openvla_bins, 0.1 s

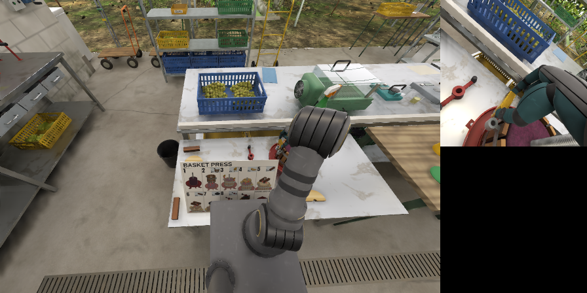R 312 -23 742, -20 59 78, -15 -81 57, 19, tips 16 18 105, 12 61 105, 5 37 53. Base. Camera 807, 0 -58 -82

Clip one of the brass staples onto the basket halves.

128 128 128 128 128 129 12 128 128 128 128 128 128 128 128 128 128 128 128
